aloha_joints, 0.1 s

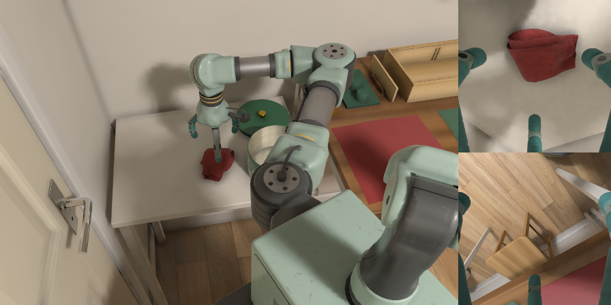R joints 89 4 -78 107 -133 127 148, 379 59 154, 0 0 -100, 0 100 0, 142, tips 0 -82 147, 71 41 147, -71 41 147. L joints 92 32 92 119 57 105 63, 107 598 95, 0 0 -100, -38 -93 0, 113, tips 0 64 147, 57 -33 147, -56 -32 147. Torso joints 294. Base. Camera -197 -73 884, 30 58 -75, 87 -50 -4
[1.605, 0.565, 1.597, 2.080, 0.989, 1.838, 1.098, 0.80, 0.000, 0.064, 0.147, 0.057, -0.033, 0.147, -0.056, -0.032, 0.147, 1.546, 0.076, -1.365, 1.873, -2.321, 2.215, 2.583, 1.00, 0.000, -0.082, 0.147, 0.071, 0.041, 0.147, -0.071, 0.041, 0.147, 0.294, 0.000, 0.000, 0.000]

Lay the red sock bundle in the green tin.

[1.573, 0.565, 1.603, 2.081, 0.990, 1.871, 1.203, 0.81, 0.000, 0.066, 0.147, 0.058, -0.033, 0.147, -0.056, -0.033, 0.147, 1.546, 0.076, -1.365, 1.872, -2.321, 2.215, 2.582, 1.00, 0.000, -0.082, 0.147, 0.071, 0.041, 0.147, -0.071, 0.041, 0.147, 0.294, 0.000, 0.000, 0.000]
